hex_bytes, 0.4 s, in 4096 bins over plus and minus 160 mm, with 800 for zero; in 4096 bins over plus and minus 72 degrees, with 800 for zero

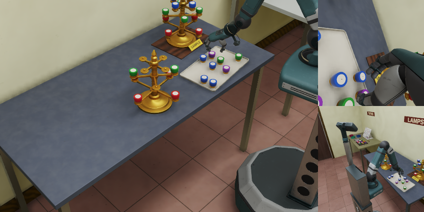R 283 1131 1722, 7 96 27, -96 -1 27, 45, tips 15 17 124, 24 77 125, 7 77 125. Base. Camera 1240, 0 66 75, 100 0 0

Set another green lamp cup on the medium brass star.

7416C2A2C8227DA840891800800800800800800800800800800800800
